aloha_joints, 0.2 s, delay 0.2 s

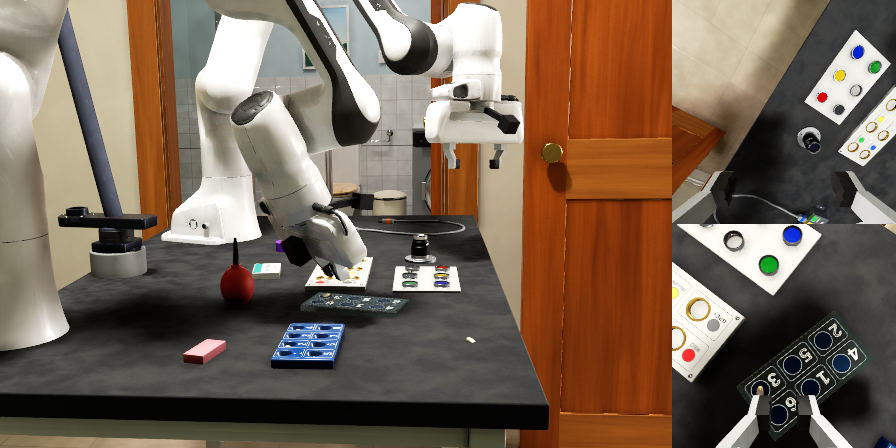R joints 29 22 7 135 134 5 34, 456 -127 57, 30 33 -89, 74 -67 0, 20. L joints -32 23 47 120 -16 44 -202, 626 215 188, 0 -10 -100, -72 -69 7, 80. Camera 797 -1232 334, -29 94 -18, 96 29 -2
[-0.555, 0.404, 0.812, 2.094, -0.280, 0.760, -3.527, 1.00, 0.503, 0.384, 0.121, 2.360, 2.336, 0.081, 0.585, 0.25]

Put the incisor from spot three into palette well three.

[-0.555, 0.403, 0.812, 2.095, -0.280, 0.760, -3.527, 1.00, 0.735, 0.393, -0.086, 2.382, 2.662, 0.191, 0.392, 0.25]
